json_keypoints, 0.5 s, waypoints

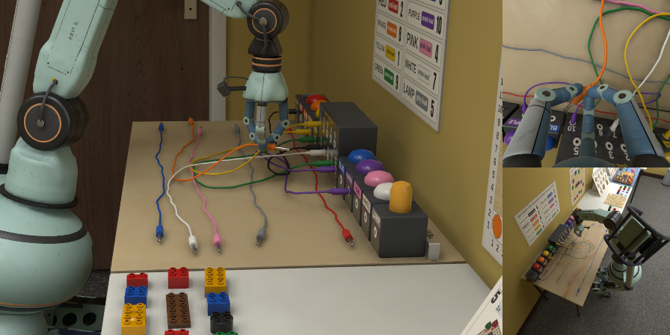R 363 -226 836, -2 0 -100, 59 81 -1, 6, tips 0 -14 146, 7 7 144, -4 8 142. Base. Camera -371 -1710 1292, 41 86 -29, 90 -43 1
{"arm": {"points": [365.3, -226.3, 956.1, 355.4, -236.8, 836.2, 370.6, -215.9, 835.9], "thumb": [0.0, -13.8, 145.6], "index": [6.8, 7.4, 144.1], "middle": [-4.3, 7.7, 142.3]}, "base": [0.0, 0.0, 0.000]}

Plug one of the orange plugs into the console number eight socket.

{"arm": {"points": [437.9, -183.2, 930.3, 431.6, -204.5, 810.4, 442.4, -163.1, 810.1], "thumb": [0.0, 13.7, 128.1], "index": [-20.7, -12.1, 118.6], "middle": [18.1, -10.8, 120.8]}, "base": [0.2, -0.1, 0.000]}
